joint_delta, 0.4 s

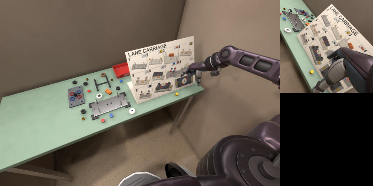R joints 84 93 -99 89 116 -45 -37, 413 -465 167, -3 6 -100, 93 36 -1, 60, tips 13 -11 103, 13 88 104, 5 36 63, -8 33 56, -18 32 50. Torso joints 730. Base. Camera 119 -38 625, 56 -27 -78, -44 -90 0

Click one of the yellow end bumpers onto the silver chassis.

R506421525401523459414501t500500500i500501500m500500500r500501500l500500500
